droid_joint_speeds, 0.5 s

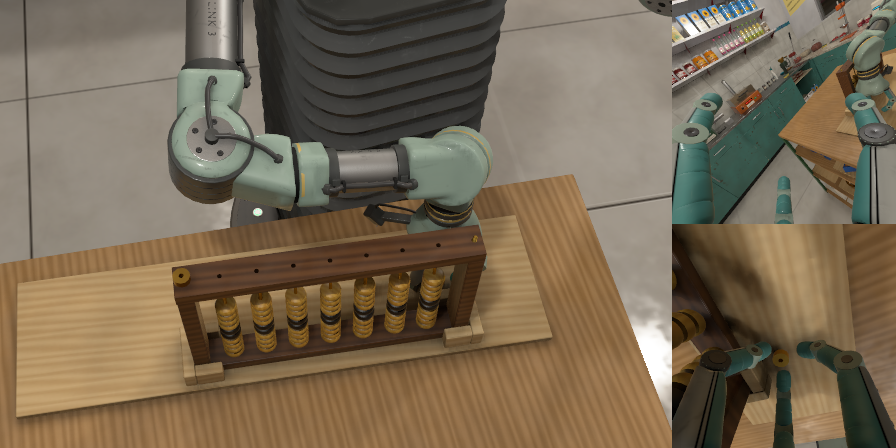R joints 76 22 -94 101 -138 101 107, 468 -63 848, 4 -1 -100, -52 85 -3, 35, tips 0 -25 147, 22 13 147, -22 12 147. L joints 16 35 35 119 -110 95 -149, 463 328 1140, 67 -74 -7, -74 -67 -4, 142, tips 0 82 147, 71 -41 147, -71 -41 147. Torso joints 383. Camera 1042 -401 2013, -50 17 -85, 31 95 0

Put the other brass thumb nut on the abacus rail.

[-0.01, 0.00, 0.00, -0.03, 0.00, -0.02, -0.02, 0.96, 0.000, 0.025, -0.006, -0.029, -0.018, -0.010, 0.030, -0.017, -0.010, 0.00, 0.00, 0.00, 0.00, 0.00, 0.00, 0.00, 0.00, 0.000, 0.000, 0.000, 0.000, 0.000, 0.000, 0.000, 0.000, 0.000, 0.000]
